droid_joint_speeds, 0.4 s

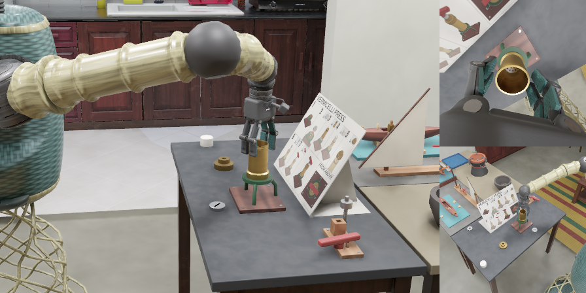R joints 113 40 61 106 104 73 121, 726 -149 170, 0 0 -100, -88 -48 0, 70. Torso joints 597. Camera 79 -1743 791, 30 89 -34, 95 -31 2

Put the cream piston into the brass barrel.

[0.05, 0.01, 0.11, -0.01, 0.07, 0.13, -0.39, 0.38, 0.001]
